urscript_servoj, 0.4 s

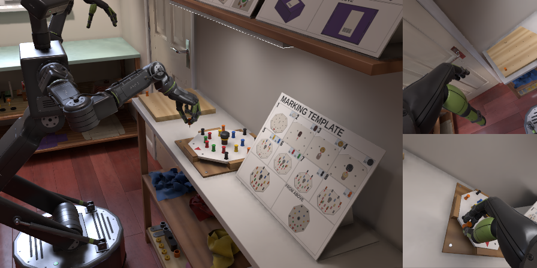R joints 57 85 -44 113 65 -73 44, 465 -439 93, 7 -2 -100, 96 -27 7, 4, tips 15 38 124, 24 58 125, 6 55 125, -10 42 56, -22 42 51. L joints 147 51 -79 119 114 -106 73, 287 175 343, 0 0 -100, -100 0 0, 96, tips 15 12 123, 21 -106 124, 4 -106 125, -13 -107 122, -28 -104 102. Torso joints 326. Base. Camera -25 -1737 685, 35 84 -42, 92 -38 0
servoj([0.9895, 1.4749, -0.7603, 1.9661, 1.1263, -1.2692, 0.7620]) # right
rq_move(244) # right
set_thumb([0.015, 0.038, 0.124]) # right
set_index([0.024, 0.058, 0.125]) # right
set_middle([0.006, 0.055, 0.125]) # right
set_ring([-0.010, 0.042, 0.056]) # right
set_little([-0.022, 0.042, 0.051]) # right
servoj([2.5570, 0.8826, -1.3777, 2.0699, 1.9942, -1.8543, 1.2706]) # left
rq_move(0) # left
set_thumb([0.015, 0.012, 0.123]) # left
set_index([0.021, -0.106, 0.124]) # left
set_middle([0.004, -0.106, 0.125]) # left
set_ring([-0.013, -0.107, 0.122]) # left
set_little([-0.028, -0.104, 0.102]) # left
set_torso([0.326])
set_base([0.000, 0.000, 0.0000])

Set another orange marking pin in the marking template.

servoj([0.9173, 1.6145, -0.7937, 1.8530, 1.1916, -1.1052, 0.6891]) # right
rq_move(255) # right
set_thumb([0.015, 0.048, 0.120]) # right
set_index([0.023, 0.052, 0.123]) # right
set_middle([0.006, 0.051, 0.123]) # right
set_ring([-0.010, 0.043, 0.056]) # right
set_little([-0.022, 0.042, 0.050]) # right
set_base([0.000, 0.000, 0.0001])
